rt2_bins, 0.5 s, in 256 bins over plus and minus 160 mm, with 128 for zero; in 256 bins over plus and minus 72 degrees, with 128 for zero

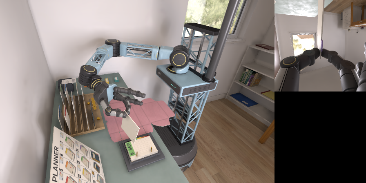R 594 394 288, -44 86 -28, -90 -43 10, 0, tips 0 -12 175, 30 110 168, 0 8 177, -30 110 168. Base. Camera 728 865 717, -31 -78 -55, -94 35 3

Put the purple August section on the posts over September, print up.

0 126 124 102 119 159 113 255 128 128 128 128 121 132 128 128 128 128 121 132 128 128 128
